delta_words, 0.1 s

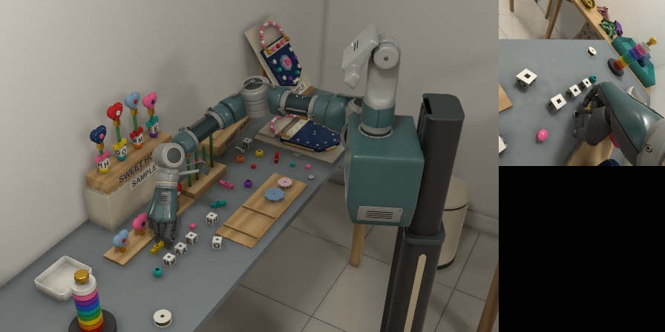R -214 1135 1294, 1 100 0, -11 0 -99, 12, tips 18 28 107, 18 66 108, 7 44 74, -10 40 66, -22 39 59. Base. Camera 1155, 0 57 82, 100 0 0

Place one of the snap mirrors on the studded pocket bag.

R down 14 away 1 open 1t500500500i500500500m500500499r500501499l500500500
